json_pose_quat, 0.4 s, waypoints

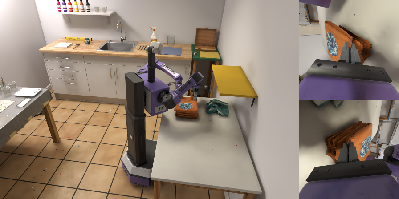R 436 -149 86, -55 -58 -60, -37 -47 80, 8. L 313 -52 85, -44 -67 -60, 38 48 -80, 8. Base. Camera -735 -1349 1094, 42 74 -53, 87 -49 0
{"right": {"position": [0.436, -0.149, 0.086], "rotation": [0.410, 0.839, -0.309, -0.179], "gripper": 0.008}, "left": {"position": [0.313, -0.052, 0.085], "rotation": [0.115, -0.279, -0.851, 0.430], "gripper": 0.008}, "base": [0.000, 0.000, 0.000]}

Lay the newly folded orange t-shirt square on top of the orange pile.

{"right": {"position": [0.437, -0.149, 0.087], "rotation": [0.412, 0.839, -0.311, -0.175], "gripper": 0.013}, "left": {"position": [0.314, -0.053, 0.086], "rotation": [0.118, -0.278, -0.849, 0.433], "gripper": 0.013}}
